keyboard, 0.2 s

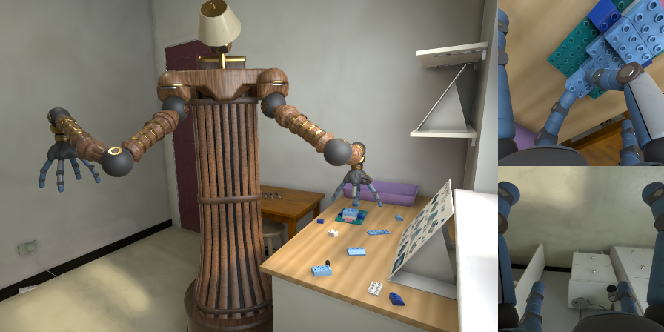R -801 279 1190, 0 100 0, 26 0 -97, 195, tips 0 -110 179, 109 0 179, 0 109 179, -109 0 179. L 558 503 1431, 1 100 0, -51 0 -86, 25, tips 0 21 177, 121 0 175, 0 -23 178, -121 0 175. Base. Camera 566, -1 20 98, 100 4 0

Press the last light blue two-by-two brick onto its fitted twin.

L> a6 f1 w2 x15
